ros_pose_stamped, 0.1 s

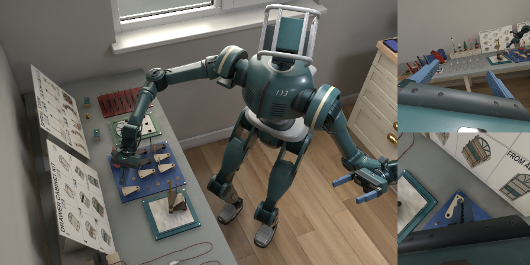R 636 -328 67, 55 20 -81, 34 -94 0, 3. L 319 435 287, 86 -51 -7, -49 -77 -41, 110. Base. Camera 1294 454 1411, -58 -38 -73, -58 82 4
right_pose: {position: {x: 0.6361, y: -0.3279, z: 0.0666}, orientation: {x: -0.936, y: -0.167, z: -0.305, w: 0.052}}
right_gripper: {position: 0.0026}
left_pose: {position: {x: 0.3192, y: 0.4350, z: 0.2869}, orientation: {x: 0.648, y: -0.340, z: 0.681, w: 0.038}}
left_gripper: {position: 0.1100}
base: {forward: 0.0000, left: 0.0000, turn_left: 0.000}

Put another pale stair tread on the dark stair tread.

right_pose: {position: {x: 0.6360, y: -0.3279, z: 0.0701}, orientation: {x: -0.936, y: -0.167, z: -0.305, w: 0.052}}
right_gripper: {position: 0.0000}
base: {forward: -0.0001, left: -0.0003, turn_left: 0.000}
